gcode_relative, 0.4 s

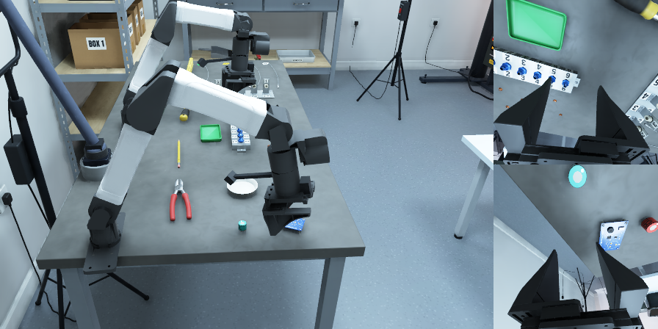R 453 -353 57, 20 -8 -98, 36 93 -1, 63. L 397 294 112, -7 -2 -100, -5 100 -1, 75. Camera 282 -1070 667, 12 84 -53, 99 -13 1

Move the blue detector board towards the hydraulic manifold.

T1 G91 G1 X37.2 Y40.1 Z-7.8 A-0.3 B-1.6 C-4.4 S63.0
